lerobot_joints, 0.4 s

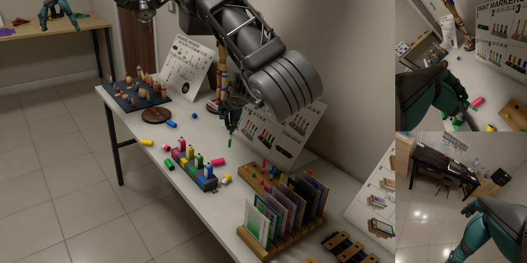R joints 45 36 -42 123 32 -101 52, 511 -141 1302, 0 0 -100, 100 0 0, 96, tips 15 -12 123, 23 106 124, 6 106 125, -10 40 66. L joints -50 55 -66 132 -43 -37 20, -92 79 1020, -1 4 -100, -28 96 4, 1, tips 15 -36 124, 24 -53 126, 6 -50 124, -10 -42 56. Torso joints 633. Base. Camera 53 982 1585, -2 -84 -54, -100 2 1
{"right_j1.pos": 45.1, "right_j2.pos": 36.3, "right_j3.pos": -42.5, "right_j4.pos": 122.9, "right_j5.pos": 32.4, "right_j6.pos": -100.8, "right_j7.pos": 52.4, "right_grip.pos": 100, "right_thumb_x.pos": 15.0, "right_thumb_y.pos": -12.3, "right_thumb_z.pos": 123.0, "right_index_x.pos": 23.2, "right_index_y.pos": 105.5, "right_index_z.pos": 124.3, "right_middle_x.pos": 6.1, "right_middle_y.pos": 106.3, "right_middle_z.pos": 125.3, "right_ring_x.pos": -9.9, "right_ring_y.pos": 40.3, "right_ring_z.pos": 65.9, "left_j1.pos": -50.3, "left_j2.pos": 55.0, "left_j3.pos": -65.6, "left_j4.pos": 132.4, "left_j5.pos": -42.9, "left_j6.pos": -36.6, "left_j7.pos": 19.6, "left_grip.pos": 1, "left_thumb_x.pos": 15.4, "left_thumb_y.pos": -35.9, "left_thumb_z.pos": 124.0, "left_index_x.pos": 23.9, "left_index_y.pos": -53.4, "left_index_z.pos": 125.6, "left_middle_x.pos": 6.0, "left_middle_y.pos": -50.1, "left_middle_z.pos": 124.4, "left_ring_x.pos": -10.2, "left_ring_y.pos": -42.2, "left_ring_z.pos": 56.5, "t1.pos": 632.6, "forward.pos": 0.0, "left.pos": 0.0, "turn_left.pos": 0.0}

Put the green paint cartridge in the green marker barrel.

{"right_j1.pos": 45.0, "right_j2.pos": 36.3, "right_j3.pos": -42.5, "right_j4.pos": 122.9, "right_j5.pos": 32.4, "right_j6.pos": -100.8, "right_j7.pos": 52.4, "right_grip.pos": 100, "right_thumb_x.pos": 14.9, "right_thumb_y.pos": -12.0, "right_thumb_z.pos": 123.1, "right_index_x.pos": 22.6, "right_index_y.pos": 105.6, "right_index_z.pos": 124.3, "right_middle_x.pos": 5.4, "right_middle_y.pos": 106.3, "right_middle_z.pos": 125.3, "right_ring_x.pos": -9.9, "right_ring_y.pos": 40.1, "right_ring_z.pos": 66.0, "left_j1.pos": -45.7, "left_j2.pos": 54.9, "left_j3.pos": -58.7, "left_j4.pos": 138.5, "left_j5.pos": -32.6, "left_j6.pos": -41.9, "left_j7.pos": 23.4, "left_grip.pos": 0, "left_thumb_x.pos": 16.2, "left_thumb_y.pos": -41.9, "left_thumb_z.pos": 121.8, "left_index_x.pos": 21.9, "left_index_y.pos": -46.4, "left_index_z.pos": 122.6, "left_middle_x.pos": 6.0, "left_middle_y.pos": -49.3, "left_middle_z.pos": 124.6, "left_ring_x.pos": -10.2, "left_ring_y.pos": -42.2, "left_ring_z.pos": 56.3, "t1.pos": 632.9, "forward.pos": 0.1, "left.pos": -0.1, "turn_left.pos": 0.0}
